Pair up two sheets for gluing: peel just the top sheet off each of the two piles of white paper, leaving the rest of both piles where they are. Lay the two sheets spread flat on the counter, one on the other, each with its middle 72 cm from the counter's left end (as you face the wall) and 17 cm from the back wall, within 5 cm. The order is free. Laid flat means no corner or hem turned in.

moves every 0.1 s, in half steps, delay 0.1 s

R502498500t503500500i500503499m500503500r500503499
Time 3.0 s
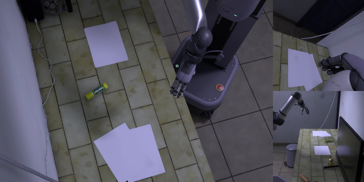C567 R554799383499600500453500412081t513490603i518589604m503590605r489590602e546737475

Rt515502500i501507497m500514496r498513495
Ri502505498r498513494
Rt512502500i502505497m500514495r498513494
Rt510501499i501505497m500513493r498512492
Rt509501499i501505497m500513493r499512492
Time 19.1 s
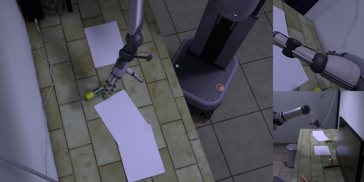C567 R495845404491598485448483417081t591504567i519605596m504609600r488607594e518764492

Rt430489529i499490505m500489503r501488505
Rm500494501
hold
Rt491500500
Rt496500500
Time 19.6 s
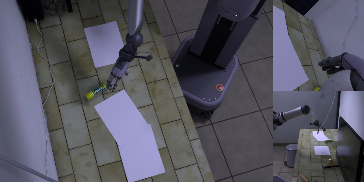C567 R495845404491598485447483417081t516489603i518589604m504589605r490591602e518764492

hold
R499498510500504500500t499505501i500495500m500494500r500495500
R494500530502510500500
R486502559504520498500t500504501i500497500r500496500
R480504586506528496500t500505501i500502499m499500500r500498500
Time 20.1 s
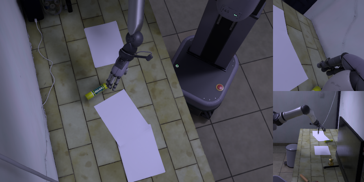C567 R494845406490599486445483418077t513493604i517581607m504584605r490586602e517764495

R473504604506536494500t500510502i500501500m500499501
R470506618505540492500t500501500i500504498e495516599
R469508625505542492500t500503501m500498500e499524604
R471508626507542491500t500506501i500501500m500497500e505524604
R473510624507542491500t500509501i500499500m500497500e516500583
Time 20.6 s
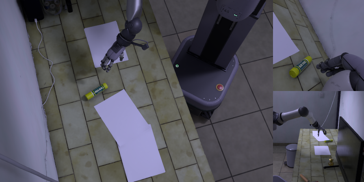C567 R488847429492599491424489435071t513498605i517581607m504582606r490585602e517768515

R473508624507542491500m500498500e528462550
R470508620507540491500t500492499i500503499m500503500e537424513
R468506617508540493500t500489498e541410487
R471504604508536493500e538418473
R476502586506530496500e530438472
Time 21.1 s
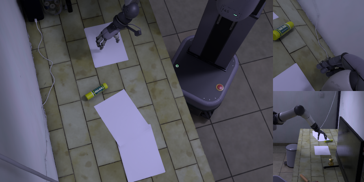C567 R482849455497600497409496460073t513497605i517583606m504583606r490585602e524755519

R484500559504520498500e522458476
R490498533e511478485
R497498512502504500500
R500498504
hold
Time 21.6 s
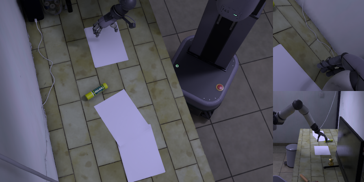C567 R479849465499600500404499471076t513495604i517584606m504584606r490585602e526750517

hold
hold
hold
R502498496
hold
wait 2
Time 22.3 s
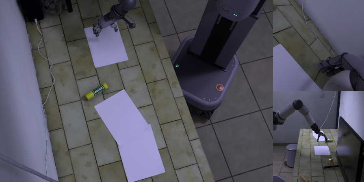C567 R479849465499600500404499471076t513495604i517584606m504584606r490585602e526750516

R500514500e492510495
R500534500e483520487
R502560500e473536480
R502576500e466548474
R502582500e464556478
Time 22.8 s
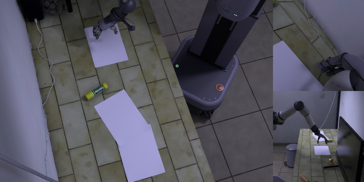C567 R479857465499600500404499471076t513495604i517584606m504584606r490585602e523755513

R502580502
R502568502
R502552502
R502532500
hold
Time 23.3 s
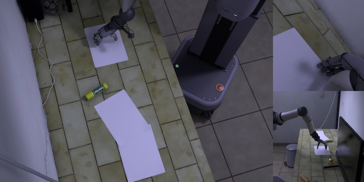C567 R479871465499600500404499471076t513495604i517584606m504584606r490585602e517766513

hold
hold
hold
R502504500
R502510500
hold
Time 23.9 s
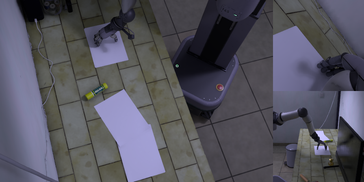C567 R479872465499600500404499470076t513495604i517584606m504584606r490585602e516767513

hold
R502502500
hold
hold
hold
R502500500500500498500m500499500
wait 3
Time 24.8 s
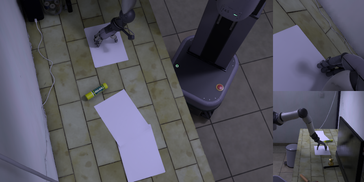C567 R479873465499600499404499470076t513495604i517584606m503584605r490585602e516768513

Rt500506500i500493500m500495500r500492500
Ri500491499r500491500
R498500498t500506500i500497499m500495500r500496500
R496500498t500505500i500497499m500495500r500497500
R494500496500500498500m500495500
R494500496t500504500i500496500m500499500r500494500
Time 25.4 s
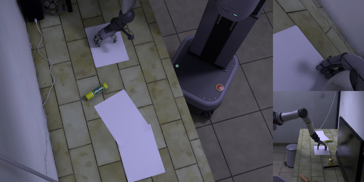C567 R478873465499600499404499470063t513502604i517576605m504579605r490577602e516768512

R494500496502500498500t500509500i500494500m500497500r500494500
R494500496t500512500i500493500m500497500
R494498496t500509500r500496500
R494498496500500498500i500496500m500497500r500496500
R494498498m500497501r500495500
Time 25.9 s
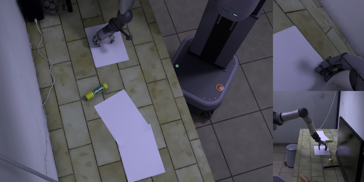C567 R477873464500600500404501471047t513512604i517569605m504574605r490570602e516767511

R494498498t500501500i500497500r500496500
R496498498m500498500r500496500
Rt500494500i501505500m500500501r500506500
Rt500491500i501508500m500504500r500509500
Rm500506500r500509500
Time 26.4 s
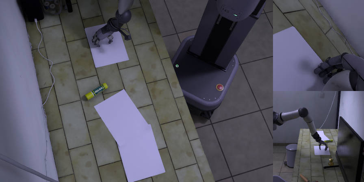C567 R476873464501600500404501470046t513511604i518569605m504570605r490568603e516767510

hold
Rm500504500r500502500
Rt500499500
hold
R502496500500500502500t500491500i500509500m499509500r500509500
R502490500500500504500t500491500m499512500
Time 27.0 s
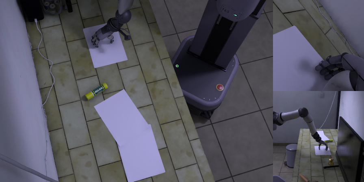C567 R476873464501600500404501470059t513504604i518574605m504577605r490575603e516767510

R506488502
R512488501m500501500
R518492503m501497500
R520494505m501496500
R516498505
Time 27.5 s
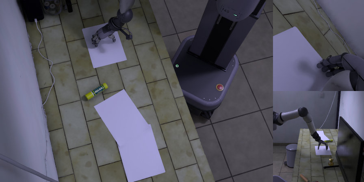C567 R478871464499600500404499470076t513495604i518583605m503585605r490583603e517766511

R510502503
hold
R502502500
hold
R502500500
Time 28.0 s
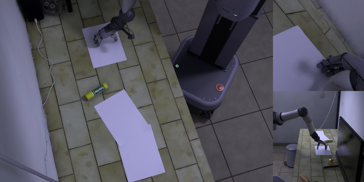C567 R479871465499600500404499470076t513495604i518583605m504584605r490583603e517766512

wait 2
R500506500
R500512500
hold
R502506500
hold
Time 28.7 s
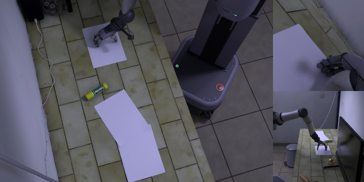C567 R479873465499600500404499470075t513495604i518583605m504583605r490583603e516768512

R502502500498500500500
hold
hold
hold
hold
Rm499500501
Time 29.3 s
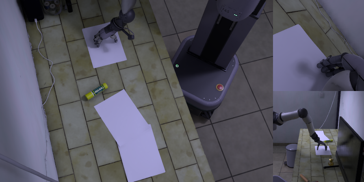C567 R479873465499600499405498470076t513495604i518583605m503583605r490583603e516768513

R502502500
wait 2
R500504500t500502501i500498501r500494500
R498504498t500507501i499495501m500499500
R496504498t500512502i499493501m500497500
R496504498t500514501i500493500
R496502498
R494504498i500497500m500496500r500499500
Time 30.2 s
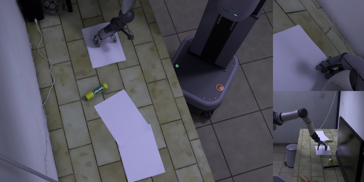C567 R478873464499600499405499470067t512500605i517576606m503583605r490578603e516768512

R496504498502500500500t501510500i500497500m500496500r500497500
Rm500496500
Rt501506500r500497500
R500504500500500500500t500503500m500497500r500497500
Rt500501500i500500499r500497500
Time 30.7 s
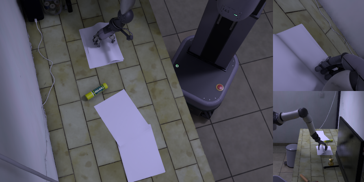C567 R477873464500600500405499470059t512505605i518572605m503579605r490573603e516768511

Rt500501500i500501500
Rt500501500
Rt500500499r500499500
R502502500500500498500
Ri500501500
R502502500502500496500t500501500i500500499r500498500
Rm500497500
hold
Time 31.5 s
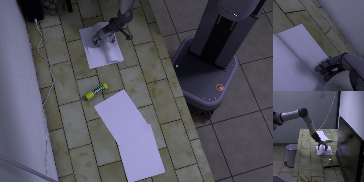C567 R477873464500600500405500470059t512504604i518573605m503578605r490571603e516767511

Rt500501500i500499500r500498500
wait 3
Ri500500501m500497500r500503500
R506502502i500501500r500505500
Ri500501500m500496500r500505500
R506502502i500501500m501497501
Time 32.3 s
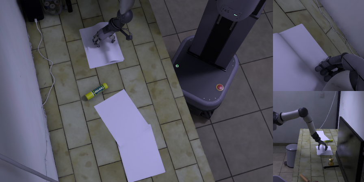C567 R478873464501600500405501470057t513505604i518573605m503576605r490573603e516767511

R506502502m501497501
Rm501496501
hold
Rm500496500
hold
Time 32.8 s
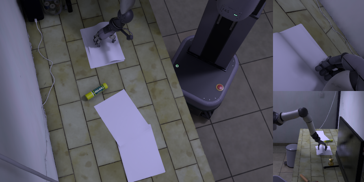C567 R478873464501600500405501470057t513505604i518574605m504574605r490574603e516767511

hold
Rm500497501
Rt500504500i500497500m500495500r500498500
Ri500498500m500499500r500495500
Rt500509500i500496500m500498500r500494500
Rt501513500i500493500m500497500
Rt501512499m500496500r500497500
Rt501510499i500492500m500495500r500496500
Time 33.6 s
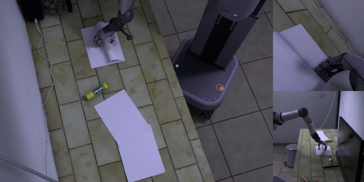C567 R478873464501600500405501470041t513516604i518569605m504570605r490568603e516767511

Rt500505499m500495500r500495500
Rt499501500r500494500
R504504502t499499500m500497500
Ri500497500r500496499
Rt500498501
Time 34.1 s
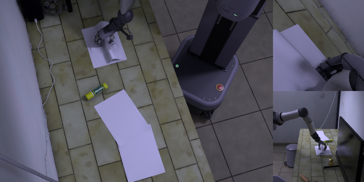C567 R478873464501600500405501470033t513520604i518565605m504565605r490561602e516767511

hold
Rr499499500
Rt500499500m500499500r499499500
hold
Rr500499500
R504504502498500506500
R506502502495500514500
R506502502495500516500
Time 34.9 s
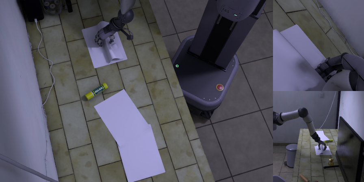C567 R478873464498600499405497470032t513518604i518564605m504563605r489558602e516768513

R506502502497500512500
hold
R502504500
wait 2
R500504500t500498501
R496504498t500491502i500506501m500506501r500508502
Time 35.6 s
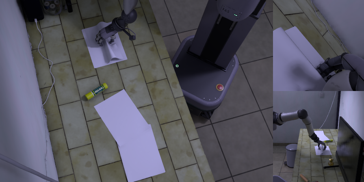C567 R478873464492600498405492470032t513519604i518563605m504563605r489558602e516770515

R494504498500500498500t500482501i500516501m500515501r500515502
R494506498t500478500i500519500m500519500r500520501
R496506498t500478499i500514499r501515499
R496506498502500498500t500481498r500512498e498508502
R496506498t501486497e498508502
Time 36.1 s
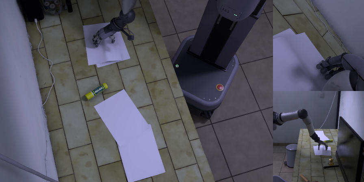C567 R477872464494600498405493470075t512495605i518583606m504583605r490580603e516770514

R494504498
R494502498500500500500
R494502498500500500500t501500500
R494500496t501502501
R494500496t501504501
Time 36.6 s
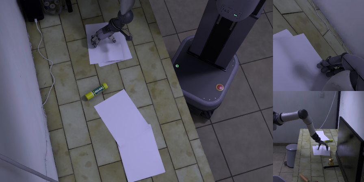C567 R475873464495600498405495470081t513487602i518583606m504583605r489584602e516770514

R494500496t500506502
R494500496t500507502
Rt500508502
Rt500509502
Rt500508501
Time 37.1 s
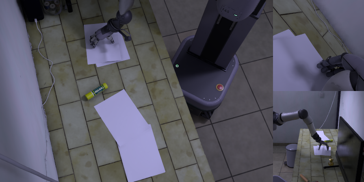C567 R474873463495600498405495470078t513492604i518583606m504583605r489584602e516770513

Rt500507501
Rt500506501
hold
R500502500500500500500
R500504500502500496500
R498504500503500492500
R498504500503500492500
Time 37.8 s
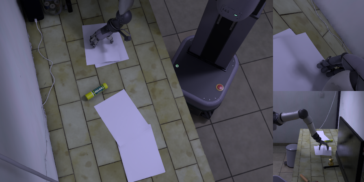C567 R474873463497600499405497470074t512496604i518583606m504583605r489584602e516769511

hold
hold
R502502500t500501501
hold
hold
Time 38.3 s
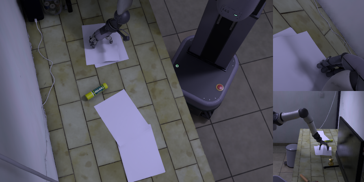C567 R474873463499600500405500470073t513498605i518583606m504583605r489584602e516769510

Rt501499500m499499501r500499500
R500502500t500501499i500496500m500494501r500494500
R498502498500500498500
R496502498i500496500m500495500r500495500
R496504498t500503500i500496500m500495500
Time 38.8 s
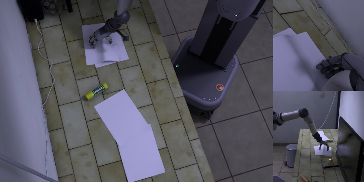C567 R473873463500600500405500470068t513499605i518579606m503580605r489578602e516768509

R496502498t500501500i500501500m500499500r500497500
R496502498t500505500i500498500m500499500r500496500
R496502498502500498500t500510500i500496500m500497500
R494502498t500512500i500493500
R496502498t500511500i500493500m500496500r500497500
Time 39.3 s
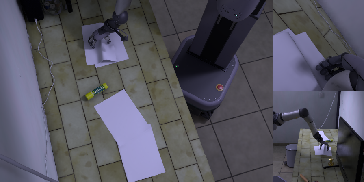C567 R472873463500600500405500470056t513507605i518575606m503576605r489574602e516768508

R496502498500500498500i500493500m500496500r500495500
Rt500503500m500496501r500494500
Rm500496501r500494500
Ri500496500m500497500r500495500
Rt500499500m500497500
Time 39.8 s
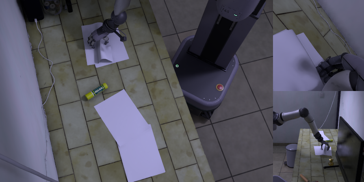C567 R471873462501600500405501470046t512512605i518570605m503570605r489566602e516768507

Rr500497500
hold
R504502502498500502500
R504502502497500512500
R504502502495500514500
R504502502497500512500
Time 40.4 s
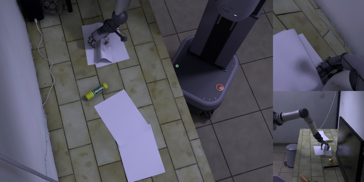C567 R471873462496600499405496470045t513511605i518569605m503569605r489563602e515770511

R502504500i500499500m500499500r500499500
hold
hold
hold
R498504500t500499500i500501500m500501500r500502500
R494504498t500493501i500507501m500507501r500510501
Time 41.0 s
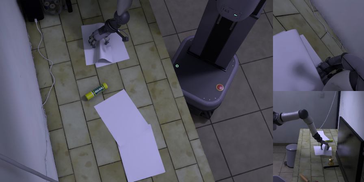C567 R471872462494600498405494470045t512511605i518568605m503568605r489563602e515771512

R492504499500500500500t500487500i500513500m500513500r500516501
R492504499t500486500i500514500m500514500r500517500
R494506498t501486499i500509499r500513499
R494504498t501489498r500507499
R494504496500500500500
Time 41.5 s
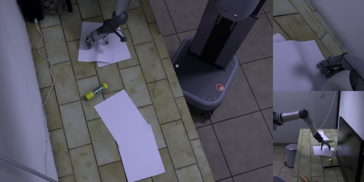C567 R469872462494600498405494470076t512495605i518583606m503583605r489583602e515771510

R492504497t501496499
R492502497
R494502496t501500500
R496502498t501502501
Rt501504501
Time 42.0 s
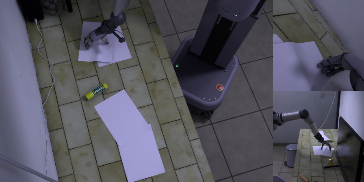C567 R467873461495600498405495470081t512489603i518584605m503583605r489584602e515771509

Rt501506502
Rt501507502
Rt501508502
Rt501508502
Rt501508501
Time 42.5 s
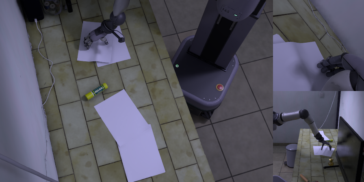C567 R467873461495600498405495470079t513492604i518584605m503583605r489584602e515771509

Rt501508501
hold
hold
hold
R500494500502500494500t500503501i500502500m500502500r500502500
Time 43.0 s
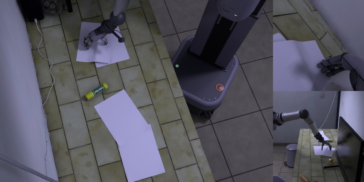C567 R467873461495600498405495470075t513496604i518584605m503583605r489584602e515771509

R498486500503502490500t500498500i500506499m500506500r500505500
R488480501505510486500t500496500i500505499m500506500r500505500e510464447
R480482499505520486500t500493499r500504500e513466425
R474488502505528486500t500495499e516476409
R474496500503530488500e517486405
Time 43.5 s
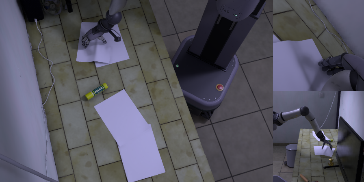C567 R465870462504600501403504477081t513492604i518589604m503589605r489589602e516766501

R480502497501522492500e511500431
R490506499e503508464
R498510500e497512490
R500512500e496512498
R493508492500496500500e497514488
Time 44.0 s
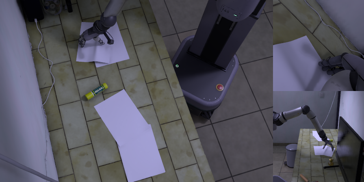C567 R462872462509600501401509488081t513490603i518589604m503589605r489590602e518766489

R487504483500494500500e500514476
R478504471500488500500e502518468
R471504462500486500500e497526482
R467504458500482500500m501501500e486536507
R463504457498482498500e478548532
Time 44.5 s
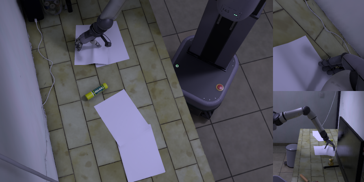C567 R457872456508600502402508481081t513490603i518589604m503589605r489590602e517770485

R461502457500480498500
R461502457500480498500
R461502457500480498500
R461502457500482498500
R459502457500482500500
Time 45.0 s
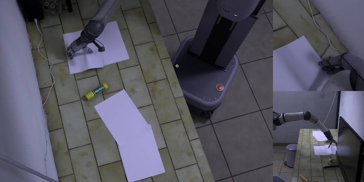C567 R448872446508600503406508468081t513490603i518589604m503589605r489590602e513782491

R461502457500482500500
R463502461500482500500
R467500464500484498500
R472500470500486500500m501501501
R480502475500488500500
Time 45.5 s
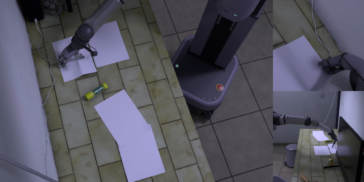C567 R440872438507600504410508457081t513490603i518589604m504590605r489590602e514796485

R489502487t500499500
hold
R502502500500500498500
R504502502500500498500
hold
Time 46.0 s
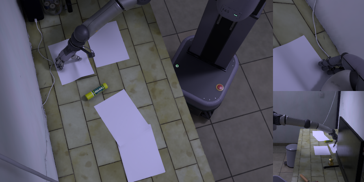C567 R438872436507600504412508454081t513489603i518589604m504590606r489590602e516801482

Rm499500500
hold
R504490500
R506468502m500499500
R508438503
R512408503
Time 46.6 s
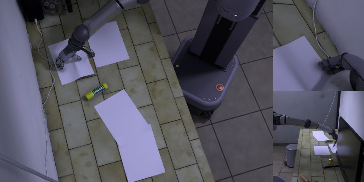C567 R439871436507600504412508454081t513489603i518589604m503590606r489590602e515799483

R524392496498498500500
R539390479498498502500
R557408456498496502500e506414522
R574436435e516424495
R586464418500496502500
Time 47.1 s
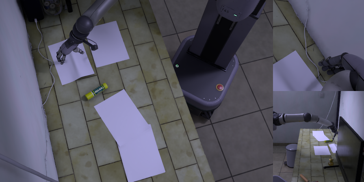C567 R445850432506600503412507452081t513489603i518589604m504589605r489590602e514777491

R592484409498496502500
R592494407498496504500
R592498407498496504500
R592498407
R594498405498496502500
